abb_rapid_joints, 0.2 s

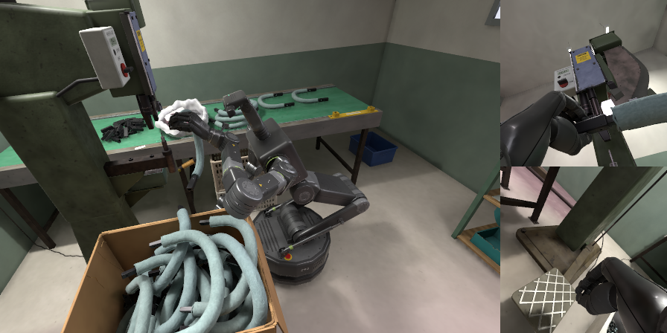R joints 24 18 -33 76 -3 -21 24, 505 -135 251, 15 6 -99, 94 31 16, 0, tips 15 41 124, 21 51 126, 4 50 125, -13 51 122, -28 53 110. L joints 146 46 -83 138 4 -82 104, 519 79 1126, 94 -33 -7, -12 -14 -98, 15, tips 11 -30 124, 20 -58 124, 4 -62 125, -13 -66 121, -28 -58 109. Torso joints 45. Base. Camera 403 978 1494, -15 -81 -57, -97 22 -7
T_ROB_R: MoveAbsJ [23.9,17.7,-32.6,75.9,-2.5,-20.8,23.6], vmax, fine, tool0;
T_ROB_R: g_MoveTo 0.0;
T_ROB_R: Set_thumb [14.7,41.1,123.9];
T_ROB_R: Set_index [21.4,51.0,125.6];
T_ROB_R: Set_middle [4.0,49.8,124.6];
T_ROB_R: Set_ring [-12.6,50.7,121.5];
T_ROB_R: Set_little [-27.8,52.9,109.6];
T_ROB_L: MoveAbsJ [145.9,46.1,-83.0,138.4,3.6,-81.7,103.7], vmax, fine, tool0;
T_ROB_L: g_MoveTo 14.6;
T_ROB_L: Set_thumb [11.2,-30.3,124.4];
T_ROB_L: Set_index [20.4,-57.9,124.3];
T_ROB_L: Set_middle [3.6,-61.8,124.9];
T_ROB_L: Set_ring [-13.0,-65.7,121.3];
T_ROB_L: Set_little [-28.0,-58.3,109.0];
Set_torso [45.1];
Set_base [0.0,0.0,0.0];

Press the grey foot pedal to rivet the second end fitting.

T_ROB_R: MoveAbsJ [23.8,17.9,-31.0,79.6,-1.9,-22.5,21.6], vmax, fine, tool0;
T_ROB_R: Set_thumb [15.0,44.0,122.9];
T_ROB_R: Set_index [20.7,47.7,124.4];
T_ROB_R: Set_middle [4.5,49.1,125.0];
T_ROB_R: Set_ring [-12.6,51.5,121.5];
T_ROB_R: Set_little [-27.7,53.2,109.6];
T_ROB_L: MoveAbsJ [150.3,45.5,-79.8,137.0,8.3,-81.8,102.0], vmax, fine, tool0;
T_ROB_L: g_MoveTo 0.0;
T_ROB_L: Set_thumb [20.8,-76.2,99.4];
T_ROB_L: Set_index [19.7,-43.2,117.8];
T_ROB_L: Set_middle [4.7,-45.6,117.3];
T_ROB_L: Set_ring [-12.0,-56.3,118.1];
T_ROB_L: Set_little [-27.9,-58.2,109.0];
Set_torso [29.9];
